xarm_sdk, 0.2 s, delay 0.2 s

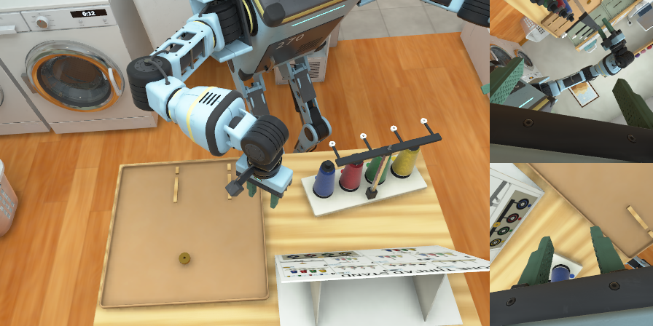R 552 -384 206, 1 -4 -100, -86 -51 2, 46. L 616 184 317, -27 -89 -38, 50 -46 73, 110. Base. Camera 950 -582 1008, -52 21 -83, 46 89 -6
right.set_servo_cartesian([551.6, -384.0, 205.5, 179.0, -2.3, -59.2])
right.set_gripper_position(358)
left.set_servo_cartesian([616.2, 183.7, 317.3, 117.1, 34.5, -0.7])
left.set_gripper_position(850)
base.move(0.0, 0.0, 0.0)

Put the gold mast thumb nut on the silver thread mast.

right.set_servo_cartesian([537.5, -477.2, 174.3, 178.9, -1.8, -47.0])
left.set_servo_cartesian([616.0, 183.6, 317.0, 117.1, 34.5, -0.8])
